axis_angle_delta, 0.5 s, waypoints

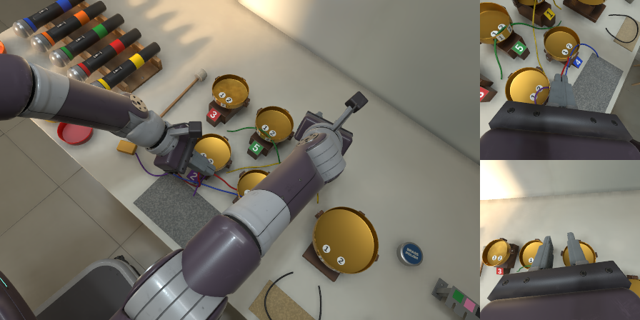R 805 -127 203, 73 23 -64, 30 -95 0, 30. L 570 -7 104, 37 -56 -74, -86 -51 -4, 1. Camera 401 -199 749, 34 22 -91, 71 -69 10

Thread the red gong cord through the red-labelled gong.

right position: 0.0 0.0 0.0
left position: 2.7 11.4 1.8; rotation: -0.12 -0.20 0.97 24.2; gripper: 0.0
